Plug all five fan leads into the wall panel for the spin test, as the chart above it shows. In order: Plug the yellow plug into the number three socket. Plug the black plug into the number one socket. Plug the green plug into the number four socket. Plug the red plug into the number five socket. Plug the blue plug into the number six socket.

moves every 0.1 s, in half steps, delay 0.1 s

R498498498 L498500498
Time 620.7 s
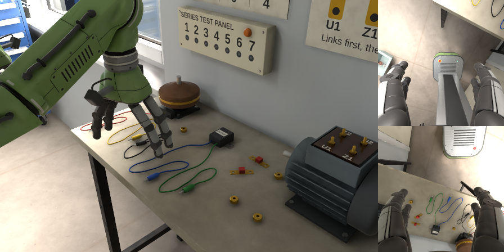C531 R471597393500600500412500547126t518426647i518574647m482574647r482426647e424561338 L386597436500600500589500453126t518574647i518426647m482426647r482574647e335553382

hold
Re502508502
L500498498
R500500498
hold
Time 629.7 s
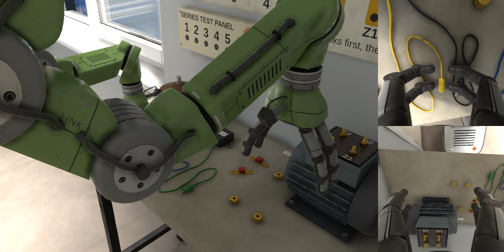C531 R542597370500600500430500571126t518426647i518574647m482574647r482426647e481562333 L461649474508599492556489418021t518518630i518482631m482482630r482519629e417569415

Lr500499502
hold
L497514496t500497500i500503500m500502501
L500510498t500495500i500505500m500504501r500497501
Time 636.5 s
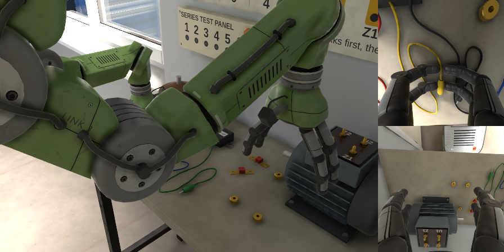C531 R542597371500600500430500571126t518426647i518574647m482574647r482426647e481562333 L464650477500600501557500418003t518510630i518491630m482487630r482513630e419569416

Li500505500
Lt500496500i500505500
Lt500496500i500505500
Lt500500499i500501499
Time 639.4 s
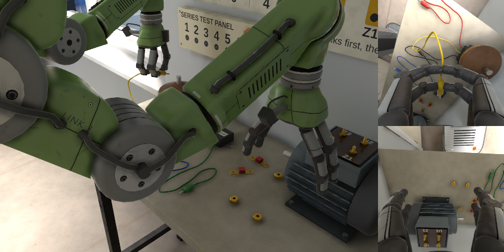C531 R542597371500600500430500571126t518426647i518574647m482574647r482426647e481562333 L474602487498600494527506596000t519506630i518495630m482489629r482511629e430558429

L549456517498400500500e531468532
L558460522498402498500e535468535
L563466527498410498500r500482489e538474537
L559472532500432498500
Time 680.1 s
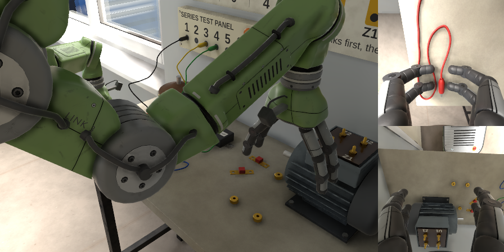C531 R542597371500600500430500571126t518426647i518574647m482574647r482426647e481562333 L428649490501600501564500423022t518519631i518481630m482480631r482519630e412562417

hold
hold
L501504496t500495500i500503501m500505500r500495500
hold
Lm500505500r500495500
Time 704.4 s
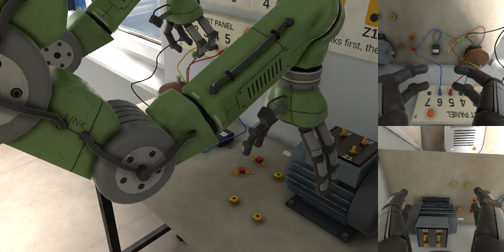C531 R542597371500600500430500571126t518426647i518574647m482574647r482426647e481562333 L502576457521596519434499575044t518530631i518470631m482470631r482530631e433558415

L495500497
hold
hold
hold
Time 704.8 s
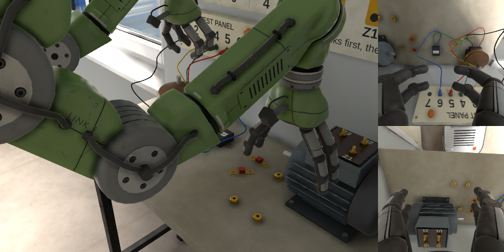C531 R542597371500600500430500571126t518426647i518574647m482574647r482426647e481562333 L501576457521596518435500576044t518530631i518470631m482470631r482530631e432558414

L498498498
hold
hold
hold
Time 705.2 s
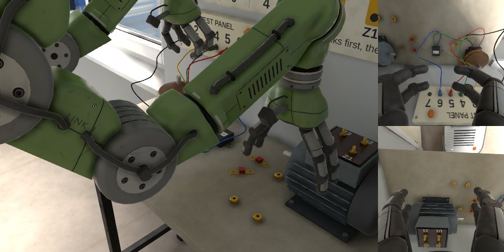C531 R542597371500600500430500571126t518426647i518574647m482574647r482426647e481562333 L501576457521596518435500576044t518530631i518470631m482470631r482530631e432558414

hold
hold
hold
hold
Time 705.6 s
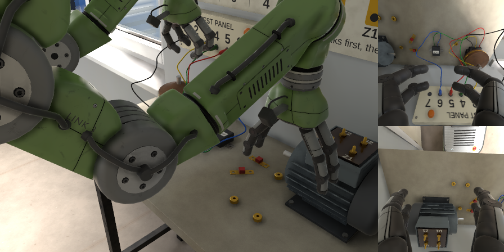C531 R542597371500600500430500571126t518426647i518574647m482574647r482426647e481562333 L501576457521596518435500576044t518530631i518470631m482470631r482530631e432558414

hold
hold
hold
hold
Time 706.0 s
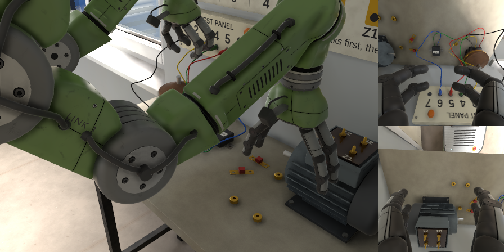C531 R542597371500600500430500571126t518426647i518574647m482574647r482426647e481562333 L501576457521596518435500576044t518530631i518470631m482470631r482530631e432558414

done
